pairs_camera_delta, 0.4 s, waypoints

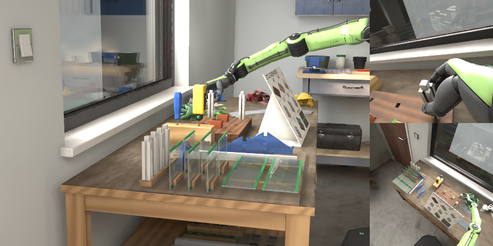R 117 -108 2278, -18 80 -57, -97 -4 25, 34, tips 15 22 125, 24 71 126, 6 71 125, -10 41 62. Base. Camera 451, 0 -98 -19

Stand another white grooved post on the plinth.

position x=+1 y=-4 z=-1 grip=+1 thumb thumb_x=+0 thumb_y=+0 thumb_z=+0 index index_x=+0 index_y=+0 index_z=+0 middle middle_x=+0 middle_y=-1 middle_z=+0 ring ring_x=+0 ring_y=-1 ring_z=+4 | base forward=+0 left=+0 turn_left=+0.0
